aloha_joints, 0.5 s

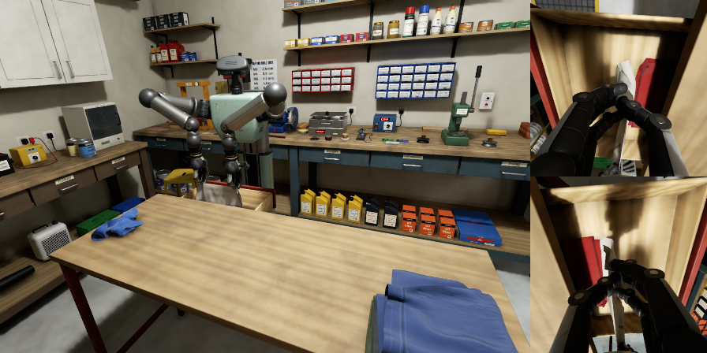R joints 112 21 -120 126 -60 6 10, 379 -85 892, -4 0 -100, -100 -1 4, 0, tips 0 -6 145, 23 -2 144, 0 11 148, -23 -4 144. L joints 115 27 -125 130 -58 5 6, 379 127 894, -4 -1 -100, 100 -1 -4, 0, tips 0 7 144, 23 3 143, 0 -10 147, -23 5 143. Torso joints 717. Base. Camera 1491 842 1463, -84 -40 -37, -41 91 -5
[2.000, 0.477, -2.179, 2.268, -1.019, 0.084, 0.107, 0.00, 0.000, 0.007, 0.144, 0.023, 0.003, 0.143, 0.000, -0.010, 0.147, -0.023, 0.005, 0.143, 1.947, 0.364, -2.102, 2.206, -1.048, 0.099, 0.180, 0.00, 0.000, -0.006, 0.145, 0.023, -0.002, 0.144, 0.000, 0.011, 0.148, -0.023, -0.004, 0.144, 0.717, 0.000, 0.000, 0.000]

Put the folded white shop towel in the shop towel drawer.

[1.885, 0.453, -2.210, 2.299, -0.994, 0.009, 0.144, 0.00, 0.000, -0.003, 0.138, 0.023, 0.003, 0.143, 0.000, 0.001, 0.143, -0.023, 0.006, 0.143, 1.832, 0.342, -2.134, 2.235, -1.018, 0.027, 0.221, 0.00, 0.000, 0.008, 0.137, 0.023, -0.003, 0.144, 0.000, -0.001, 0.143, -0.023, -0.004, 0.143, 0.717, 0.000, 0.000, 0.000]
